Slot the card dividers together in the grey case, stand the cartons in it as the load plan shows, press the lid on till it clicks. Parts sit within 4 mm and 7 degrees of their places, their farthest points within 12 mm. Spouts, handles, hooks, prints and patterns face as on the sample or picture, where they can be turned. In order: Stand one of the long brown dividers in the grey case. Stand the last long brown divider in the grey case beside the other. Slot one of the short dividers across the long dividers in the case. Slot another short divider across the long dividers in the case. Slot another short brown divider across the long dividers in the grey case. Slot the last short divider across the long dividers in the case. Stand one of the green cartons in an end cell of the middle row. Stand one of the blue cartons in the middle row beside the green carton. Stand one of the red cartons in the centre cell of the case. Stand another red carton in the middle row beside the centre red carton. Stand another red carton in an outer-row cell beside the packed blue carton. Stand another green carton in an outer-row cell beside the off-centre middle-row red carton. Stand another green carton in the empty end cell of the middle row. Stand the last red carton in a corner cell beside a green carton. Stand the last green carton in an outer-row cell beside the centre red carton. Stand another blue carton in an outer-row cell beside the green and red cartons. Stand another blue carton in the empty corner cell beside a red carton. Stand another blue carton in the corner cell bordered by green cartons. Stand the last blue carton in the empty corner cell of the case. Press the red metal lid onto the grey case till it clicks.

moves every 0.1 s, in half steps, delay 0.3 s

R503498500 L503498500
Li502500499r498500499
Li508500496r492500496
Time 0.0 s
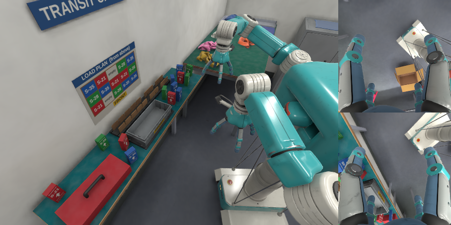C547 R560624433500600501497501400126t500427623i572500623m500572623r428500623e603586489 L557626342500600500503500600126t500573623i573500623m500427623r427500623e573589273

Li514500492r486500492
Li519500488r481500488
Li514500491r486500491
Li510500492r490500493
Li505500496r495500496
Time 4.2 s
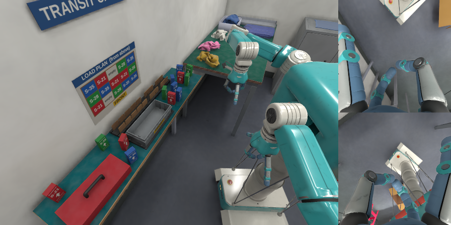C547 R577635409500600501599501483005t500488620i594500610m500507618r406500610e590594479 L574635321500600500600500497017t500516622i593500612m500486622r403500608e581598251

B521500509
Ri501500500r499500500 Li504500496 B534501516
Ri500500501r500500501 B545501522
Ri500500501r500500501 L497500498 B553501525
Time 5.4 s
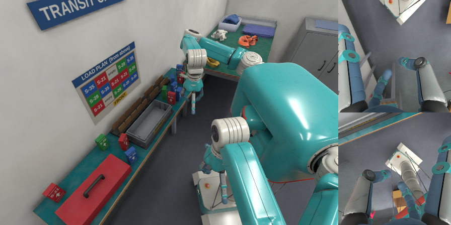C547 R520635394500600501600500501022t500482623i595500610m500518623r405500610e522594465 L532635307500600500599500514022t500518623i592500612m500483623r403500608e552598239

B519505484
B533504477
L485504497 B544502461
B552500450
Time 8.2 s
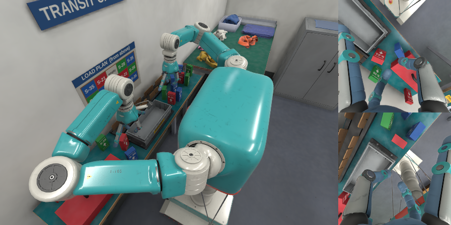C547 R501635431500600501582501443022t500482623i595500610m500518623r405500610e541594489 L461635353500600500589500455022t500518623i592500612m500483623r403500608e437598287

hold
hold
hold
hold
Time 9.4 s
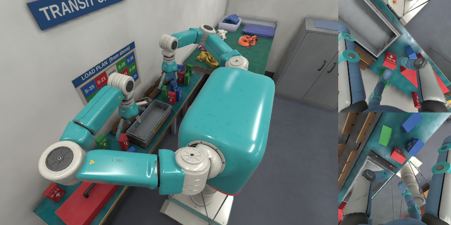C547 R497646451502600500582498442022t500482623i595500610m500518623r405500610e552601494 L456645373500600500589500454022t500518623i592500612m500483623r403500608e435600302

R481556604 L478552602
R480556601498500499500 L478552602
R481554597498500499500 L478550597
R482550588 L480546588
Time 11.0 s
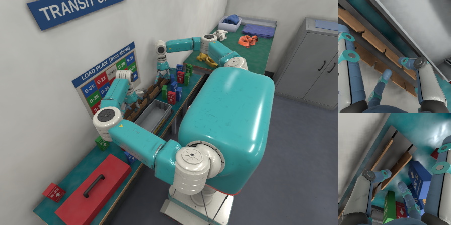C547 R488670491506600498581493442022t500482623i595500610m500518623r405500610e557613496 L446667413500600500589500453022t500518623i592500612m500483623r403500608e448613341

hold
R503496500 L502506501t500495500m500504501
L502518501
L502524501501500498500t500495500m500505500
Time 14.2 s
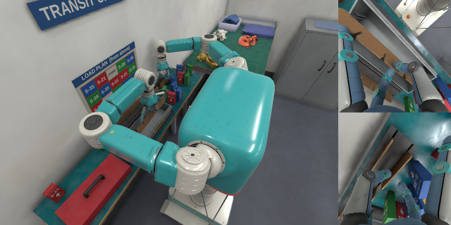C547 R488670491506600498582493442022t500482623i595500610m500518623r405500610e557612496 L475658400503600507589500454000t500506622i592500612m500495623r405500609e442609331

L503510502491500506500
L505518503492500504500
L505528503
L503540502
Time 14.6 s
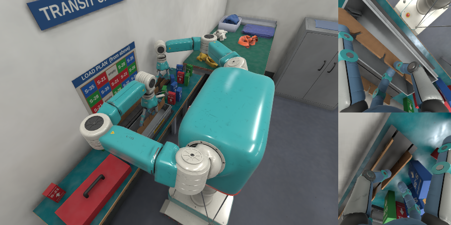C547 R488670491506600498582493442022t500482623i595500610m500518623r405500610e557612496 L474661399501600503589501454000t500506622i592500612m500495623r405500610e443610332

L502550501
L502544501
L501530498m500514491r505500504
L501514498
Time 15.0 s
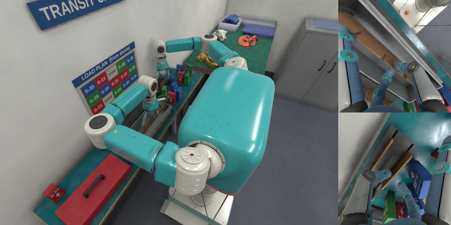C547 R488670491506600498582493442022t500482623i595500610m500518623r405500610e557612496 L475671400500600501589500454000t500506622i592500612m500495623r405500610e444614334

hold
hold
L501498498t500492495i496500503m500511494r504500503
L500496500t500497498i499500501m500504498r501500501
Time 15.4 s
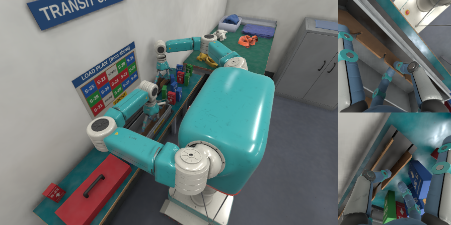C547 R488670491506600498582493442022t500482623i595500610m500518623r405500610e557612496 L475674400500600502589501454000t500506622i592500612m500495623r405500609e444617333

Lt500501500i499500500m500499500r499500500
L500496500t500502500i499500500m500498500
L501484498t500503500i501500500m500497500
L500470500t500504500m500496500r500500499
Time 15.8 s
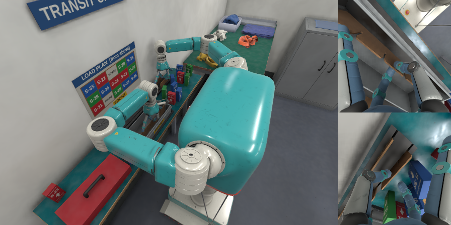C547 R488670491506600498582493442022t500482623i595500610m500518623r405500610e557612496 L475674400500600502589501454001t500508623i592500613m500494623r404500609e444616334

L493456503500500503500t500509500i504500497m500490500r498500498
L481450509504500505500t500507500i504500497
L448466522507500515500i504500497
L410486537511500522500r497500497
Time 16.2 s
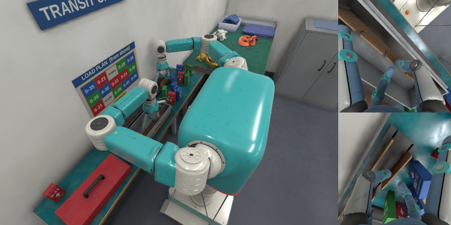C547 R488670491506600498582493442022t500482623i595500610m500518623r405500610e557612496 L474668400499600502589501454010t500513623i592500612m500490623r406500611e444613334

L389496547515500528500
L385498549515502530500i501500499m500499500
L393502547514502529500r498500498
L409506539512500525500
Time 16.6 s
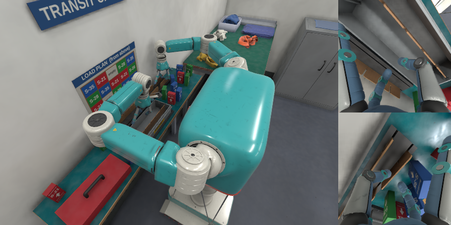C547 R488670491506600498582493442022t500482623i595500610m500518623r405500610e557612496 L452664409482598511587521455021t500517623i596500609m500483623r406500610e443609333

L444518524509500516500
L479526509504500508500
L496518502
Lr498500498
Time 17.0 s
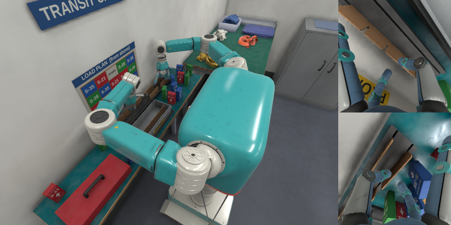C547 R488670491506600498582493442022t500482623i595500610m500518623r405500610e557612496 L436666416468593518582536456021t500517623i596500609m500483623r406500611e444609335

hold
hold
Lr498500498
hold
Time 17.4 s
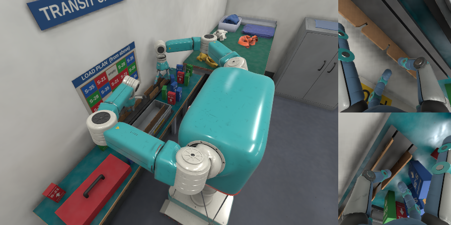C547 R488670491506600498582493442022t500482623i595500610m500518623r405500610e557612496 L435669417467593518582538456021t500517623i596500609m500483623r407500611e445611336

hold
L501508498t500496500m500504500r496500497
L503518500
L503522500t500496500m500504500
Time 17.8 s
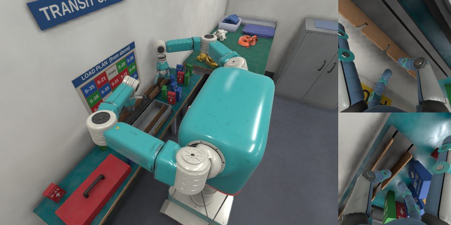C547 R488670491506600498582493442022t500482623i595500610m500518623r405500610e557612496 L435669417467593518582538457021t500517623i596500609m500483623r407500612e445611336

L503520500t500496500m500505500
Lt500496500m500505500
Lt500496500m500505500
Lt500495500m500505500
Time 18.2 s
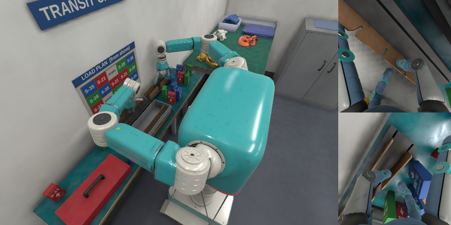C547 R488670491506600498582493442022t500482623i595500610m500518623r405500610e557612496 L435674417467593518582538457010t500512623i596500608m500488623r403500608e445613336

Lt500495500m500505500
Lt500495500m500505500
L501492498t500498499m500504498
L500470500t500495496i497500502m500511493r503500502
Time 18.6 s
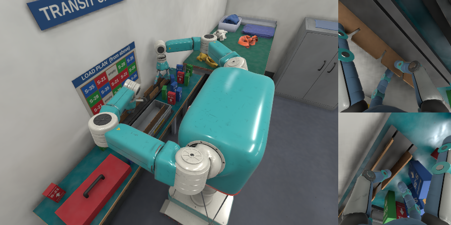C547 R488670491506600498582493442022t500482623i595500610m500518623r405500610e557612496 L435674417467593518582538457002t500507623i596500608m500492624r403500608e445614336

L503442500t500491493i495500504m500516488r505500504
L515418493500500497500t500489493i495500504m500516489r505500504e496464492
L532410486499500494500i495500504m500517489r505500504
L566438473500500490500i495500504m500515491r505500504
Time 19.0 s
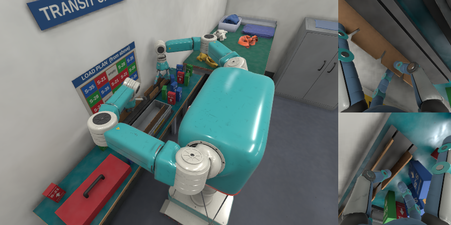C547 R488670491507600498582493442022t500482623i595500610m500518623r405500610e557612496 L436668417467593518582538457000t500506622i595500609m500493623r405500609e444610336

L596472460499500484500i495500504r505500504
L611490453497500483500i494500504r506500504
L607496453497500483500i494500504r506500504
L579498465499500487500i494500504r506500504
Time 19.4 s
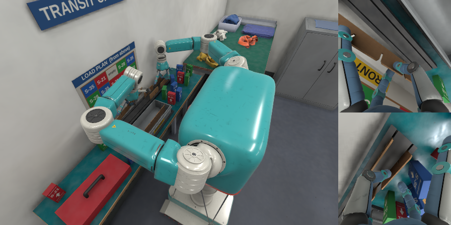C547 R488670491507600498582493442022t500482623i595500610m500518623r405500610e557612496 L449655411474595518584531456000t500506622i589500614m500494622r411500614e443604332

L547498479500500493500i494500503r506500503
L521498491i494500503r506500503
L507498497498500499500r506500503
Li495500502r505500503
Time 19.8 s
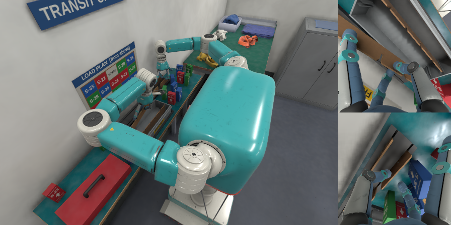C547 R488670491506600498582493442022t500482623i595500610m500518623r405500610e557612496 L467655404483597517587523456000t500506622i581500619m500494622r419500619e442605331

hold
hold
L500498500496504495500
L498498499494508491500
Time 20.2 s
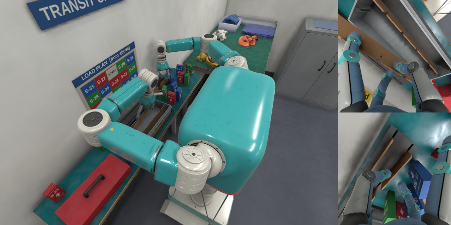C547 R488670491506600498582493442022t500482623i595500610m500518623r405500610e557612496 L467655403483597516587522456000t500506622i576500621m500494622r423500622e442605331

L500500497492510490500
L498500496492510490500
L500500497492510490500
L500502497494510491500
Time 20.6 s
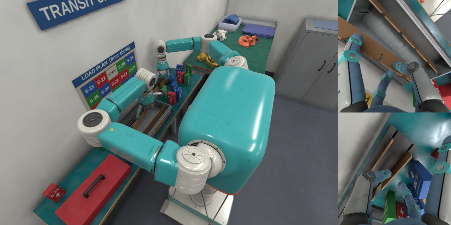C547 R488670491506600498582493442022t500482623i595500610m500518623r405500610e557612496 L467656403489599513586516451000t500506622i575500622m500494622r424500622e442605331

L500512497496506495500
L500520497
L501516496497500500500
L499508494496500502500
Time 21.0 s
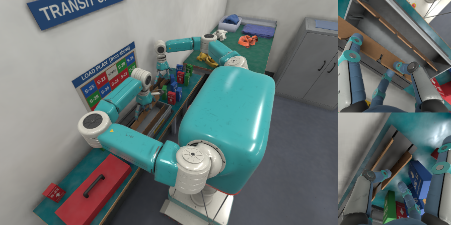C547 R488670491506600498582493442022t500482623i595500610m500518623r405500610e557612496 L467657403496600509583508445000t500506622i575500622m500494622r424500622e442607330

L500506497494500505500
L503508502491500506500
L505518503492500504500
L503528502
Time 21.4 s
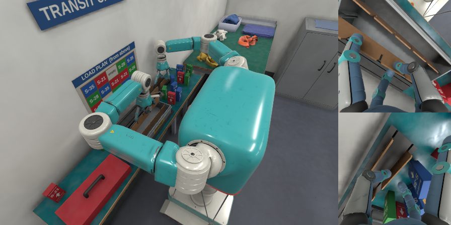C547 R488670491506600498582493442022t500482623i595500610m500518623r405500610e557612496 L466660402495600506583508445000t500506622i575500622m500494622r424500622e442608331

L502540501
L502548501
L502544501
L503532500
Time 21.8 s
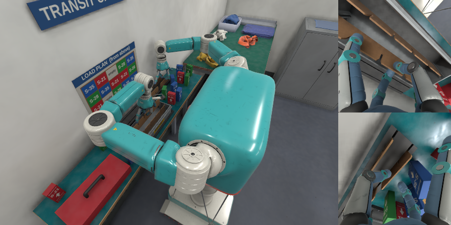C547 R488670491506600498582493442022t500482623i595500610m500518623r405500610e557612496 L467667403493600503583507444000t500506622i575500622m500494622r424500622e444611334

L503514500
L501502498
hold
hold
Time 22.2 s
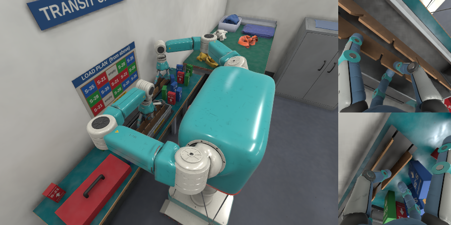C547 R488670491506600498582493442022t500482623i595500610m500518623r405500610e557612496 L467674403493600503583507444000t500506622i575500622m500495622r424500622e444615334

R501506498500500503500t500505500m500495500 L501498498t500495497m500507496
R504516498502500504500 Lt500501500m500501500
R504524498501500506500t500505500m500495500 L502498501t500502500m500499500
R503524500501500506500t500505500m500495500 L502496501t500502500m500497500
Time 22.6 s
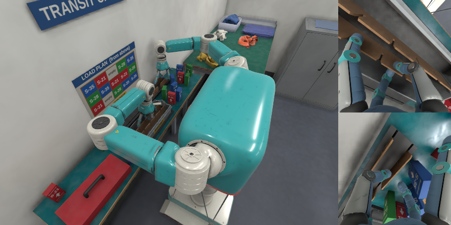C547 R488671491505600498582495442018t500484623i595500610m500516623r405500610e558612496 L467674403493600503583507444000t500506622i575500622m500494622r424500622e444615334

R503514500t500505500m500495500 L501492498t500503500m500496500
Rt500505500m500494500 L501482498t500508500i506500497m500491500r494500497
Rt500505500m500494500 L501450498t500508500i513500493m500491500r488500493
Rt500505500m500494500 L499420494
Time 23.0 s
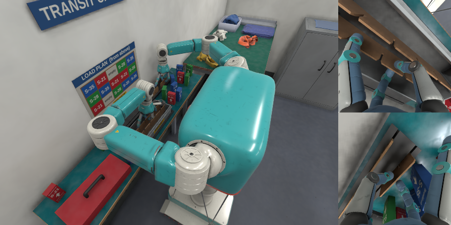C547 R489675491503600499582497442008t500490623i595500610m500511624r405500610e559614496 L467674403493600503583507444003t500509623i575500622m500492622r424500622e444615334

Rt500502499i501500499m500496498r499500499 L486412478499500502500t500503501i514500491m500496501r489500493
R501492498t500503498i499500500m500494496r501500500 L468422458496502502500i510500493r490500492
R501470498t500503497i498500502r502500502 L448450432492502501500i507500494r492500494
R502438497502498501500t500506498i498500502m500493497r502500502 L431480410490502503500
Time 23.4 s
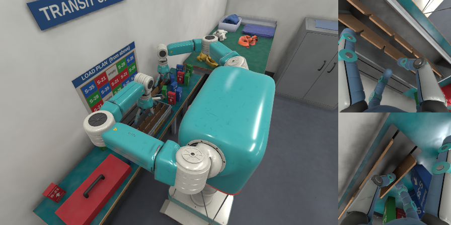C547 R489675491503600498582497442000t500493624i595500610m500507624r405500610e559614496 L464658400492600502582508444020t500517623i591500613m500483623r410500614e443607332

R501406488502494501500i499500501r501500501 L425494401490502503500i502500498
R500386473498490499500 L426498399488502504500r498500498
R493398434497474498500 L425498401488502504500
R488426399497458498500 L424498400489502505500r499500499
